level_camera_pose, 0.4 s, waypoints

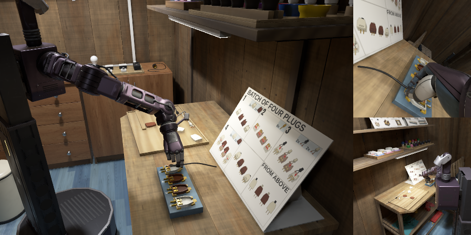R 4 541 774, 15 99 -1, 20 -4 -98, 1, tips 13 29 104, 13 47 106, 6 38 52, -8 35 47, -18 35 43. Base. Camera 587, -1 42 91, 100 2 0
R501635443515599499520496402001t500500500i500500500m500500500r500500500l500500500 B500500500

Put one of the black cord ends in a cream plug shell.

R501636443515599499520496402000t502510497i502490497r500501499
